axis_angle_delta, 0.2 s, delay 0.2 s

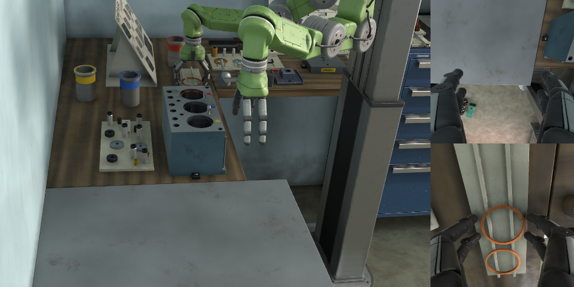R 447 -340 27, 0 0 -100, -100 7 0, 79, tips 18 -48 147, 18 48 147, -18 47 147, -18 -48 147. L 417 480 292, 0 0 -100, 0 -100 0, 126, tips 18 74 147, 18 -74 147, -18 -74 147, -18 74 147. Base. Camera 745 1770 1017, -16 -85 -51, -99 15 6

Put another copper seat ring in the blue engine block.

right position: 0.0 0.0 -0.1; rotation: -0.27 -0.92 -0.28 0.1; gripper: 6.9; thumb: 0.0 0.5 0.0; index: 0.0 -0.5 0.0; middle: 0.0 -0.5 0.0; ring: 0.0 0.5 0.0
left position: 0.0 0.0 0.0; rotation: 0.38 -0.93 -0.01 0.1
base: 0.0 0.0 0.0
